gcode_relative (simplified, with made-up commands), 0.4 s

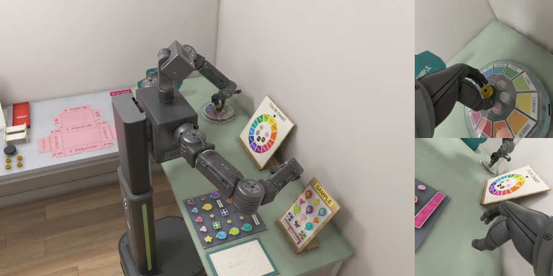R 418 -324 117, 0 0 -100, 35 94 0, 45, tips 12 11 105, 20 68 105, 5 68 105, -8 34 55, -18 33 50. L 526 372 48, 1 0 -100, 8 -100 0, 34, tips 13 -16 104, 20 -62 105, 6 -63 105, -8 -34 55, -18 -32 50. Base. Camera -395 -1152 1265, 38 67 -64, 89 -45 5

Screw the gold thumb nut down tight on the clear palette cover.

T2 G91 G1 X-0.2 Y1.6 Z-0.7 A0.1 B0.1 C-3.0 S21.5
T2 M100 (thumb) 0.1 -5.6 0.0
T2 M100 (index) -0.8 5.4 0.0
T2 M100 (middle) 0.0 6.8 0.1
